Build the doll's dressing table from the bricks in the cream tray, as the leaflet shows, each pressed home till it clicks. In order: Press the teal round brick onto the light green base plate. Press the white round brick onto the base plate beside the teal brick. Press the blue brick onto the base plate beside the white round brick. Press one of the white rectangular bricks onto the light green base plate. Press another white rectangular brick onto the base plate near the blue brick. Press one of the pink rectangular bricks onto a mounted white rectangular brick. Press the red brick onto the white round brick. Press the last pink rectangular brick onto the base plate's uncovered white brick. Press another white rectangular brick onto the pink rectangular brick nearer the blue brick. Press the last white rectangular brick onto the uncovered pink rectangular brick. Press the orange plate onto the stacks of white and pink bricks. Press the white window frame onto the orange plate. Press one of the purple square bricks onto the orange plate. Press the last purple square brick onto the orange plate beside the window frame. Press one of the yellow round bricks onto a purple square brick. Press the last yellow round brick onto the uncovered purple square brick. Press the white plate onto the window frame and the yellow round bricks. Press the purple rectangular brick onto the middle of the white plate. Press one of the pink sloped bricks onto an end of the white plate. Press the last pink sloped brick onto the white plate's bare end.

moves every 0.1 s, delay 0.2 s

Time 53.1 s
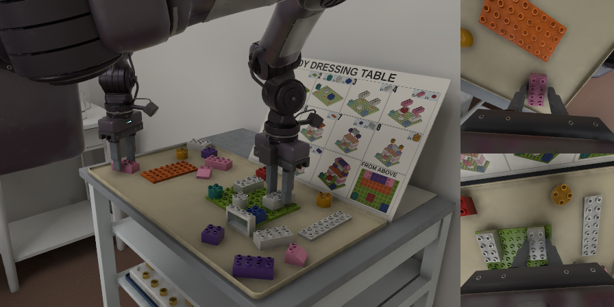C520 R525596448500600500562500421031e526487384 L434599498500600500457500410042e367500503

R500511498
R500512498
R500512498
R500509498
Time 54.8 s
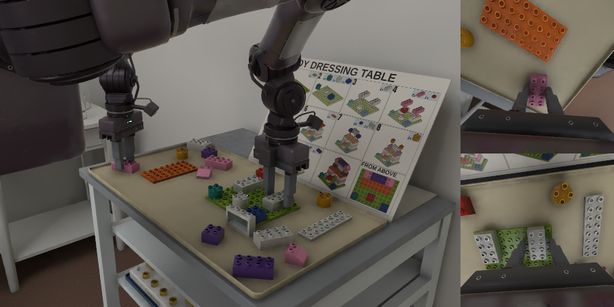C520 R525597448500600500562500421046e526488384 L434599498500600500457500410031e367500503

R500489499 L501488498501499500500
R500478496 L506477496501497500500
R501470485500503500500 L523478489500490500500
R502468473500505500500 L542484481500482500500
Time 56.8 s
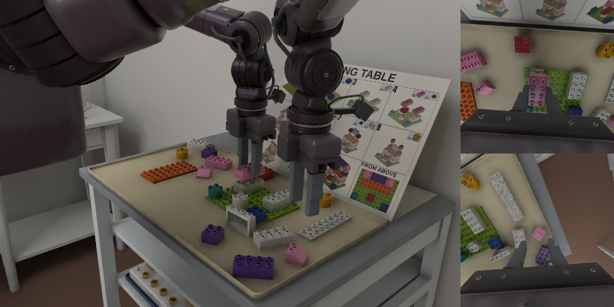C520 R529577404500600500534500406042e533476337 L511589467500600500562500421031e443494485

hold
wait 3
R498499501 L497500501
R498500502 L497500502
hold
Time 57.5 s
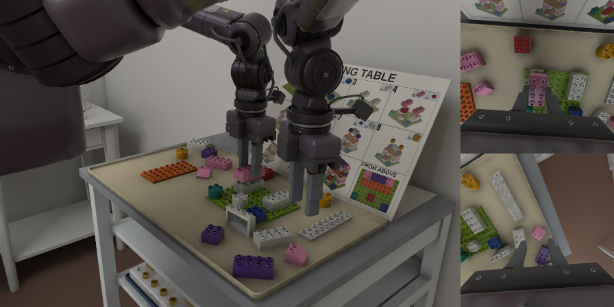C520 R529577404500600500534500406042e533476337 L511589467500600500562500421031e443494485

hold
hold
L498502500
L498504500
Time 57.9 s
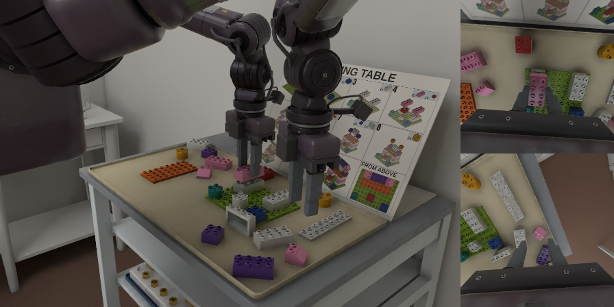C520 R529578404500600500534500406042e533476337 L510589467500600500562500421031e443494485

L498504501
L498503500
L498502500
L499502500
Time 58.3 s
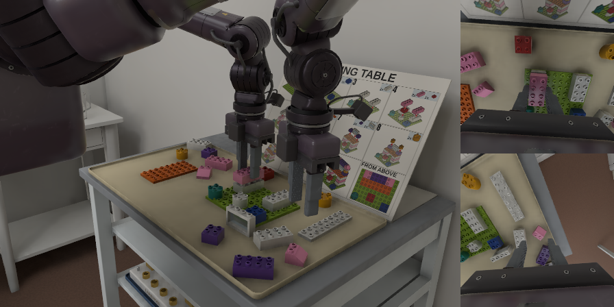C520 R529577404500600500534500406042e533476337 L510591467500600500562500421031e443495485

L498503500
R499499500 L498505500
L498507500
L498509500
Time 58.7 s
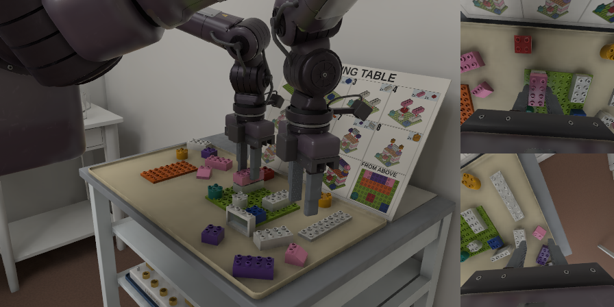C520 R529577404500600500534500406042e533476337 L510591467500600500562500421031e443496485

L498511500
L498512500
L498510500
L498509500
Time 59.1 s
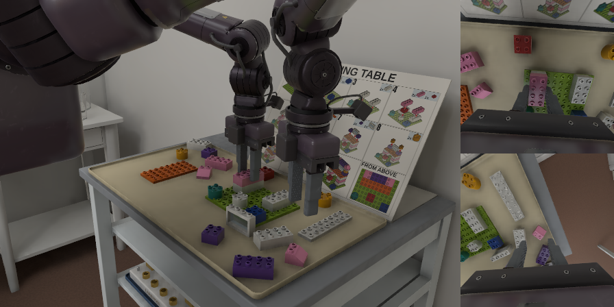C520 R529577404500600500534500406042e533476337 L510592467500600500562500421031e443496485

L498505500
L498501500
hold
L498500500
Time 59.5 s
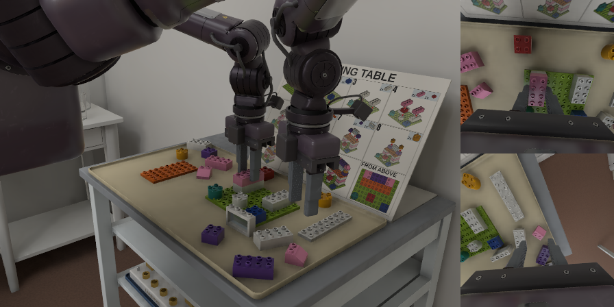C520 R529578404500600500534500406042e533476337 L510592467500600500562500421031e443497485

hold
hold
L498500500500500500514
L498500500500500500511
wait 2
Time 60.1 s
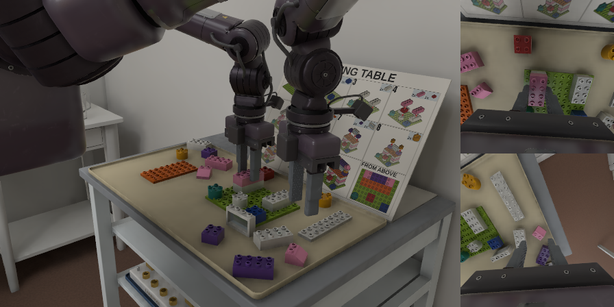C520 R529577404500600500534500406042e533476337 L510592467501600500562500421031e443496486

L499498500
L499489501
L501481504
L510482519500499500500e506491493
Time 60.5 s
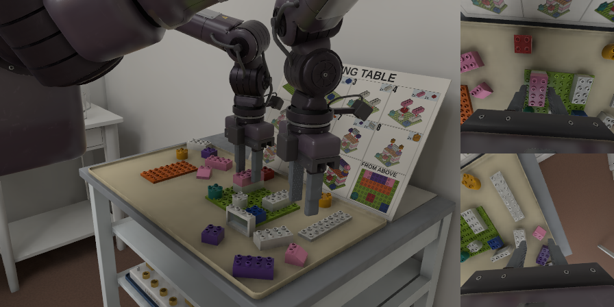C520 R529577404500600500534500406042e533476337 L510592467500600500562500421042e443496486

L518488535500497500500e512495487
L522497540500497500500e516504483
L520507537500498500500e520512478
L512514525
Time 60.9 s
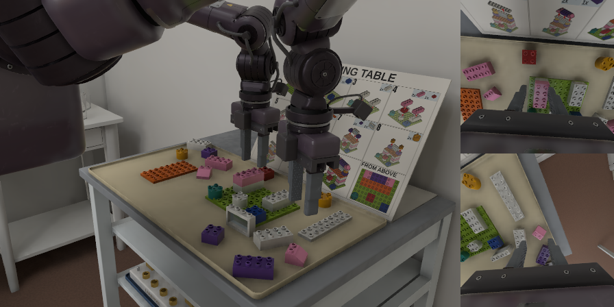C520 R529577404500600500534500406042e533476337 L515586475500600500564500423042e444493484

L505515511500499499500
L499510502
hold
L498500500
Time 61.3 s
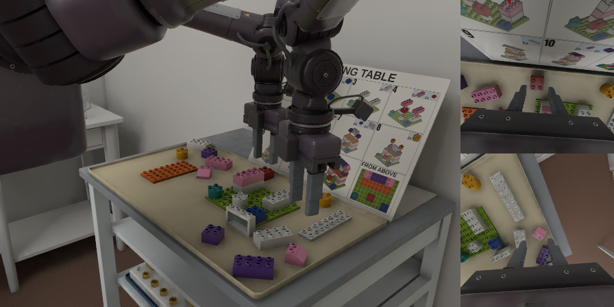C520 R529577404500600500534500406042e533476337 L521591487500600500565500424042e450498477

hold
hold
L498507500
L498515500
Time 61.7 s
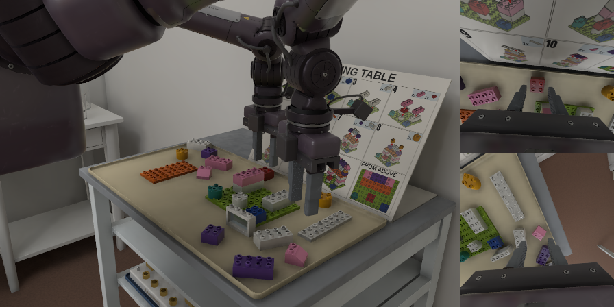C520 R529577404500600500534500406042e533476337 L521592487500600500565500424042e450498477

L498516500
L497513500
L497507500
hold
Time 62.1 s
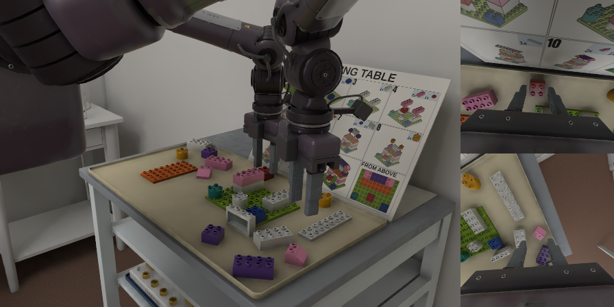C520 R529577404500600500534500406042e533476337 L521597487500600500565500424042e451502476

hold
L498499500500500500460
L498499500500500500460
L498499499500500500460
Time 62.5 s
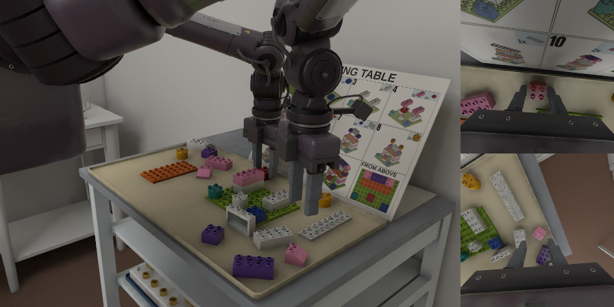C520 R529577404500600500534500406042e533476337 L521599487500600500565500424042e451503476

hold
hold
L498499500500500500469
L498497500
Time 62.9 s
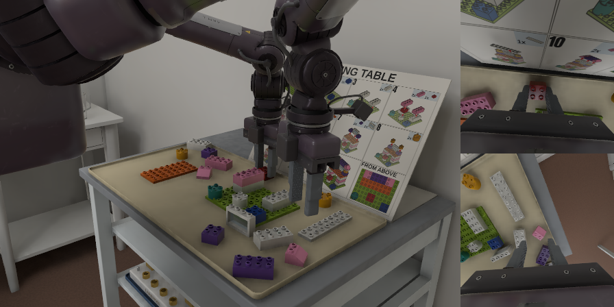C520 R529577404500600500534500406042e533476337 L521599487500600500566500424031e451503476

L497488500
L497476499
L496461498500501500500
L496453495500506500500
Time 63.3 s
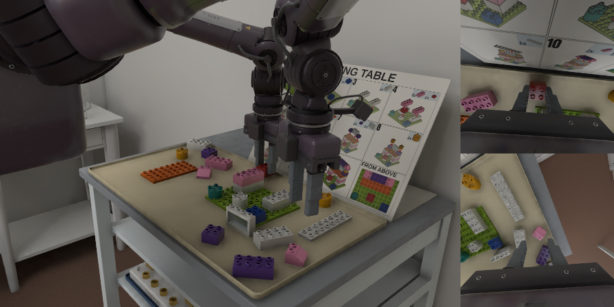C520 R529577404500600500534500406042e533476337 L521595487500600500565500424031e451502476

L491467483500520500500e493475505
L486487470500535500500e492478505
L483498465500541500500e494486504
L483500465500542501500e496488501
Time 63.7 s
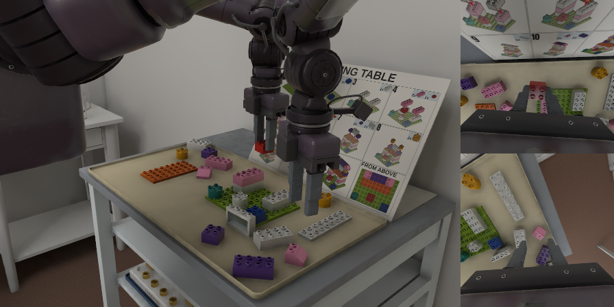C520 R529577404500600500534500406042e533476337 L519580482500600500548500412031e447491480

L483502465500542500500
L484502464499542500500
L484501464499542500500
L484502465500542500500e503489492
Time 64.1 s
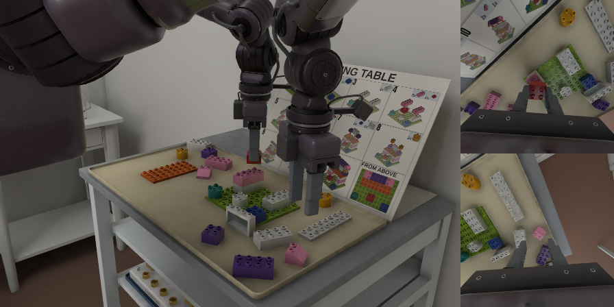C520 R529577404500600500534500406042e533476337 L512581466500600501485501401031e444484482

L485506468500539500500e505490490
L487510471500534500500
L491514482500522500500
L496517494
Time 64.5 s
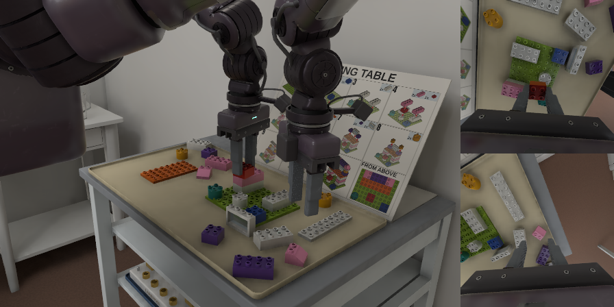C520 R529577404500600500534500406042e533476337 L506583451500600500431500428031e445479479

L498513499499501500500
L499506500
hold
L498500500
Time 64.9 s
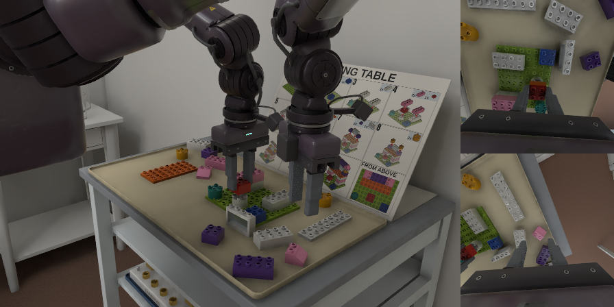C520 R529577404500600500534500406042e533476337 L505589448500600500421500438031e447482478

hold
hold
L499502501
L499504501
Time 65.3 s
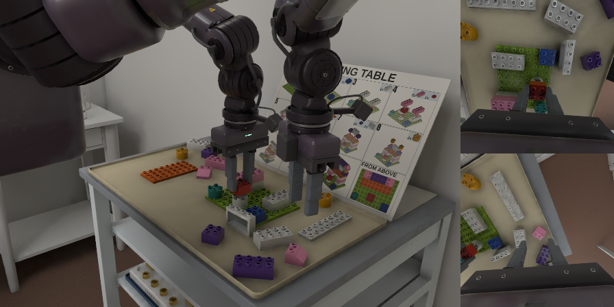C520 R529577404500600500534500406042e533476337 L505589448500600500422500438031e447482478

L499504500
L498502500
L498502500
L498502500
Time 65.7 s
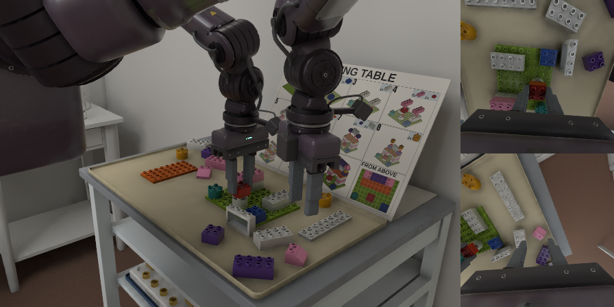C520 R529577404500600500534500406042e533476337 L505591448500600500422500438031e447483478

L499503500
L499504500
L498506500
L498507500
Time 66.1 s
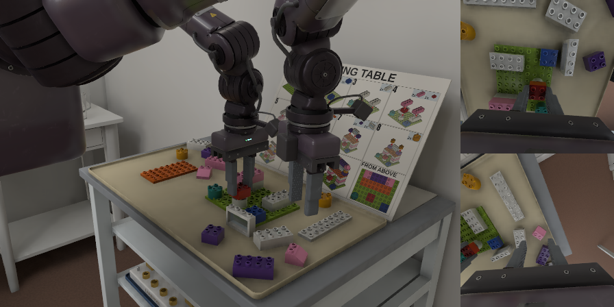C520 R529577404500600500534500406042e533476337 L505592448500600500422500438031e447484478

L498506500
hold
L498502500
L498500500
hold
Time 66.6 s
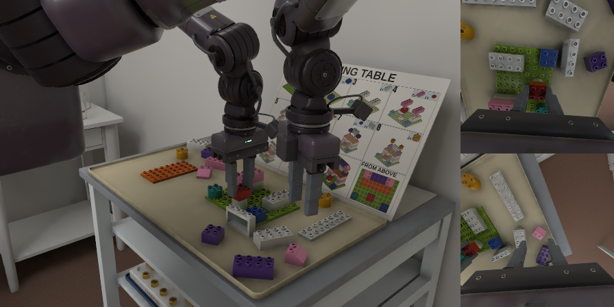C520 R529577404500600500534500406042e533476337 L505592448500600500422500438031e448484478

hold
hold
L498500500500500500514
L498500500500500500511
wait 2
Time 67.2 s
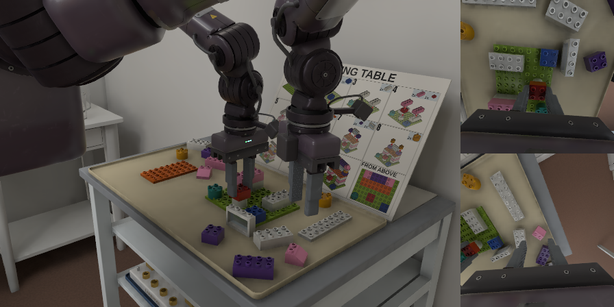C520 R529577404500600500534500406042e533476337 L505592448500600500422500438031e447484478

hold
hold
L499493500
L499484500
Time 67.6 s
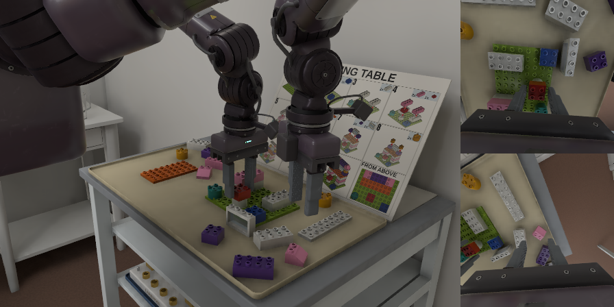C520 R529577404500600500534500406042e533476337 L505593448500600500422500438042e447484478

L497477508500498500500
L495475521500496500500e487484508
L492482535500493500500e483488513
L488496546500491500500e482498518
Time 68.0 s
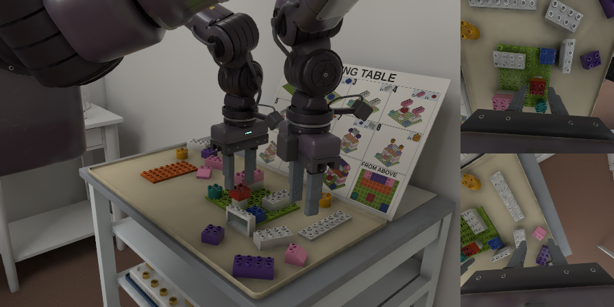C520 R529577404500600500534500406042e533476337 L505587449500600500422500437042e445481479

L487506552500490500500e482504519
L487509553500490500500
L488508552500490500500
L488507552500489500500e484515517
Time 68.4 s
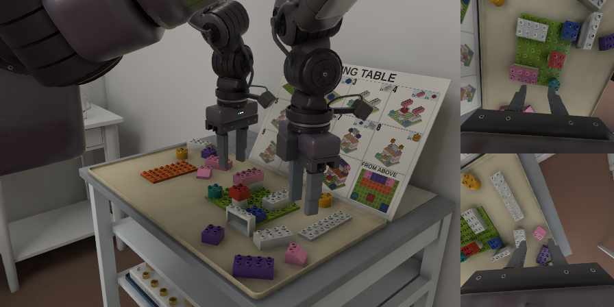C520 R529577404500600500534500406042e533476337 L501584468500600500431500428042e437478486

L488507551501490500500e483518517
L488507548501491500500e486519514
L490508539500492500500e491516509
L493509525500495500500
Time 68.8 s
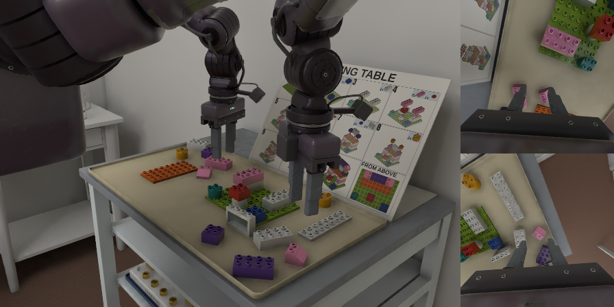C520 R529577404500600500534500406042e533476337 L496588491500600500443500418042e428483494

L496507513501498500500
L498503504
hold
hold
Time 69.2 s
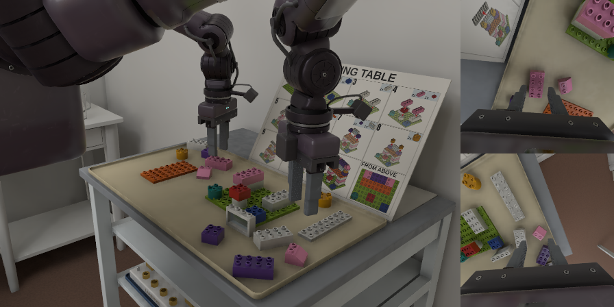C520 R529577404500600500534500406042e533476337 L493591503500600500450500414042e425488497

hold
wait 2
L500499499
hold
hold
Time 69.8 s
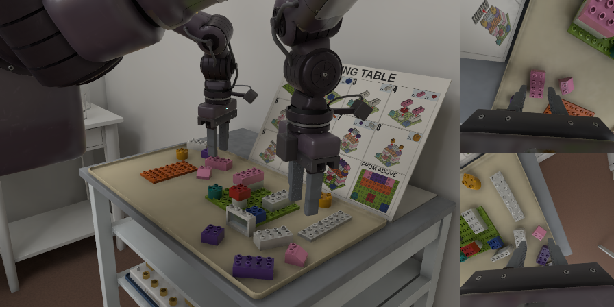C520 R529577404500600500534500406042e533476337 L493592504500600501450500413042e425488497

hold
L499507500
L499515500
L498516500
L498513500
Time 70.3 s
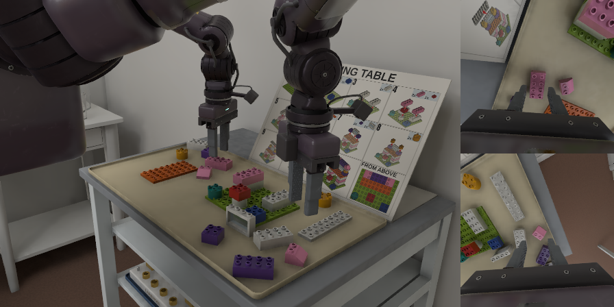C520 R529577404500600500534500406042e533476337 L493593503500600501450500413042e426489497

L499507499
L499502499
hold
hold
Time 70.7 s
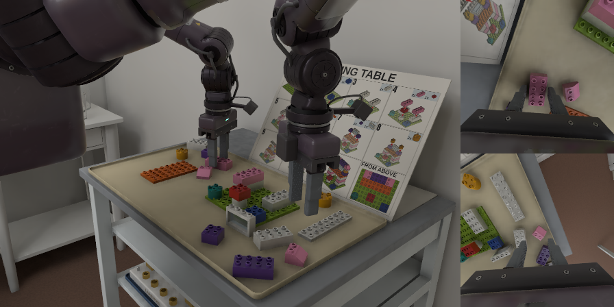C520 R529577404500600500534500406042e533476337 L493599504500600501450500413042e427493497

L499499499500499500460
L499499499500499500460
L499499500500500500460
hold
L498500499500500500469
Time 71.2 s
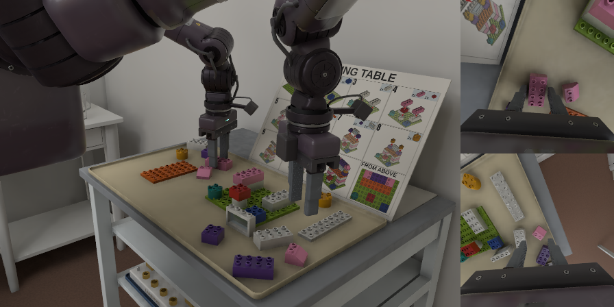C520 R529577404500600500534500406042e533476337 L493599503500600501451500413042e427493497

hold
L499493499
L500481498500499500500
L505469490500494499500
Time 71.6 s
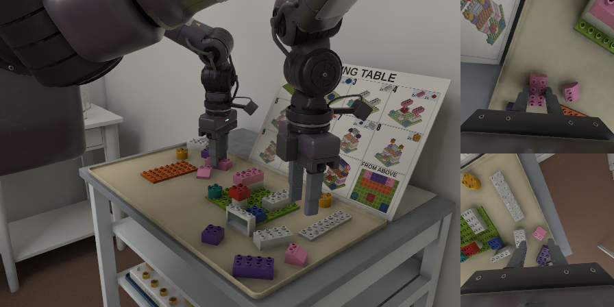C520 R529577404500600500534500406042e533476337 L493599504500600501450500413031e427493497

L512462477500486500500e507484493
L519468464500478500500e517490488
L526483453500472500500e525501484
L529495448499469500500e533510479
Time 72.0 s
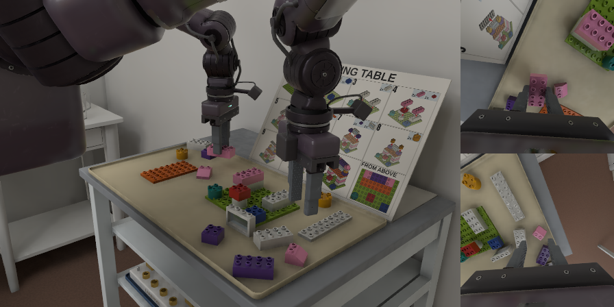C520 R529577404500600500534500406042e533476337 L496587499500600501460501408031e427487496

L530498447499468500500e535511475
L530498447500467500500e535504469
L529498447500467500500e535506465
L528500448500468499500e532513465
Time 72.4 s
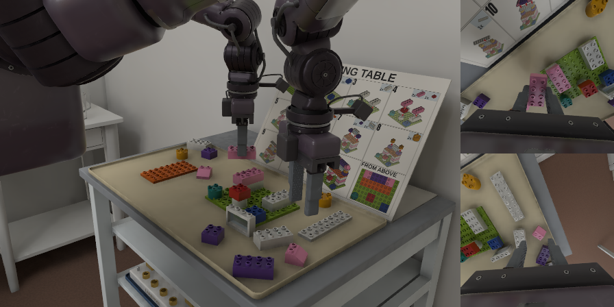C520 R529577404500600500534500406042e533476337 L508582477500600500504500400031e439489488

L526505451500470499500e530515462
L520510462500476499500e524518466
L512515478500486499500e515516476
L504515491499494499500e507511489
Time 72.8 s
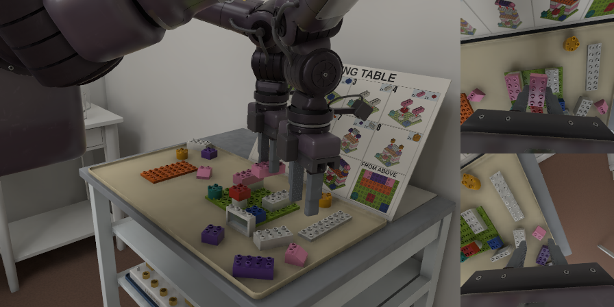C520 R529577404500600500534500406042e533476337 L522583454500600500550501414031e453492473

L500509498e502508494
Re500503500
L498499500500500500500
R499498500500500500500
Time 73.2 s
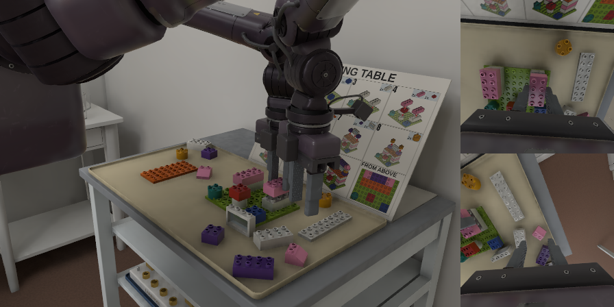C520 R529578404500600500534500406042e533476337 L525589448500600500562500421031e457497467

hold
hold
hold
hold
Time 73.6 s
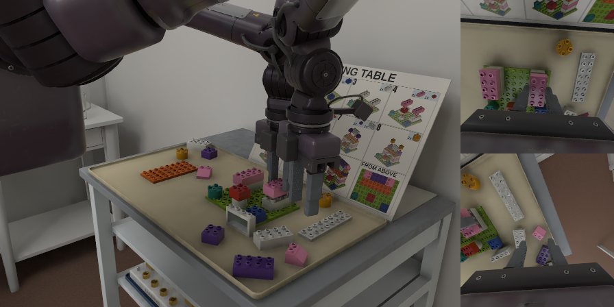C520 R529577404500600500534500406042e533476337 L525589448500600500562500421031e457497467

L497499500
hold
hold
hold
L498502501
